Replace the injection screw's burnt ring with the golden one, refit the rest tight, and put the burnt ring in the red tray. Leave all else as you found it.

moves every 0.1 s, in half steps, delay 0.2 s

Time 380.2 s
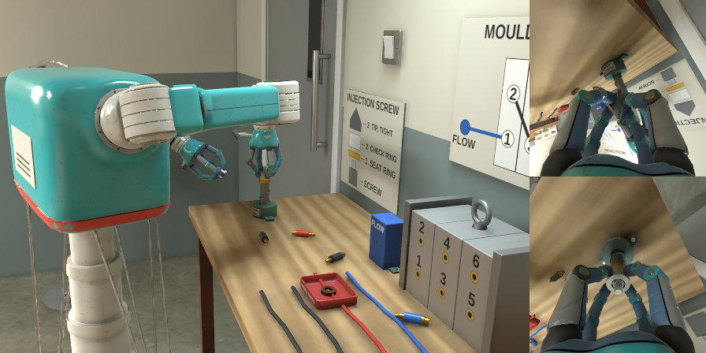C516 R500597612500600500593500537028t500480623i521500623m500522623r479500623e508537540 L468600623579558480505526596015t500514620i514500620m500485621r486500620e364581669

Rt500495500i505500500m500505500r496500500 Li481507488m502517490r519507488
Rt500496500m500502500 Li481507488m502517490r519507488
Rm500501500r497500500 Li481507488m502517490r519507488
Li481507488m502517490r519507488
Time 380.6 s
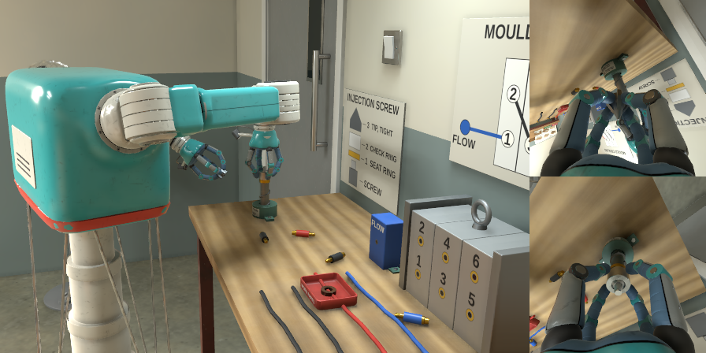C516 R500598612500600500593500537037t500475623i525500623m500526623r475500623e508537540 L468600623579558480505526596015t500514620i514500620m500485621r486500620e364581669

R498494498t500497500i502500500m500503500r497500500e500494502 Li481507488m502517490r519507488
R498478498t500495500i504500500m500505500r496500500e500482502 Li481507488m502517490r519507488
R500458498t500496500r496500500 Li481507488m502517490r519507488
R502440496502500498500 Li481507488m502517490r519507488
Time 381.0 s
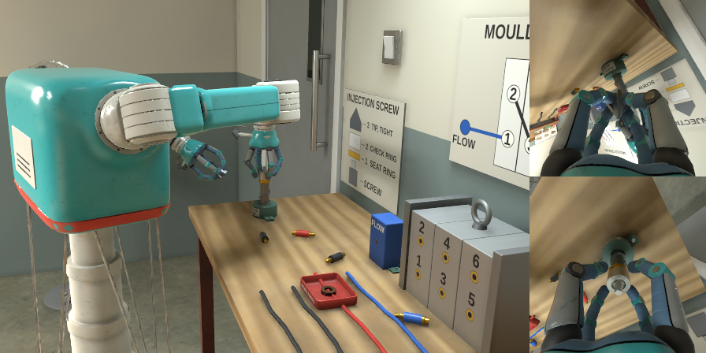C516 R500596612500600500593500537043t500471623i528500623m500528623r472500623e508536540 L468600623579558480505526596015t500514620i514500620m500485621r486500620e364581669

R503432492504500496500 Li481507488m502517490r519507488
R516442479509500491500 Li481507488m502517490r519507488
R527460464515500485500 Li481507488m502517490r519507488
R539478453520500478500 L506490496502500506500i481507488m502517490r519507488
